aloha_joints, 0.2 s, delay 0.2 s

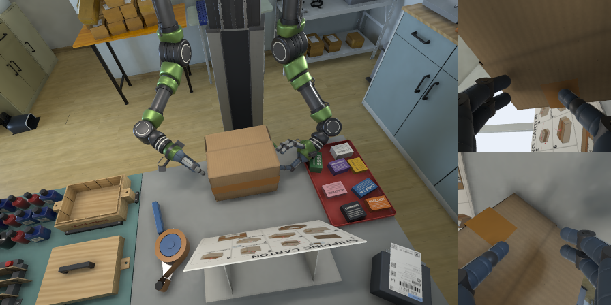R joints 13 -5 79 81 -71 97, 461 -115 879, 11 63 -77, -62 -57 -55, 60, tips 0 -39 145, 12 38 147, -12 38 146. L joints 42 -6 59 73 -71 -147, 410 202 894, 52 -83 21, 43 3 -90, 56, tips 0 37 145, 12 -36 147, -12 -36 147. Torso joints 782. Base. Camera 924 138 1611, -59 -15 -79, -11 99 -11
[0.728, -0.113, 1.038, 1.273, -1.239, -2.566, 0.44, 0.000, 0.037, 0.145, 0.012, -0.036, 0.147, -0.012, -0.036, 0.147, 0.233, -0.090, 1.372, 1.408, -1.238, 1.685, 0.48, 0.000, -0.039, 0.145, 0.012, 0.038, 0.147, -0.012, 0.038, 0.146, 0.782, 0.000, 0.000, 0.000]

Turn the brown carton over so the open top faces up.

[0.661, -0.163, 1.147, 1.255, -1.211, -2.444, 0.44, 0.000, 0.037, 0.145, 0.012, -0.036, 0.147, -0.012, -0.036, 0.147, 0.186, -0.123, 1.442, 1.406, -1.199, 1.733, 0.48, 0.000, -0.040, 0.145, 0.012, 0.039, 0.147, -0.012, 0.038, 0.146, 0.782, 0.000, 0.000, 0.000]
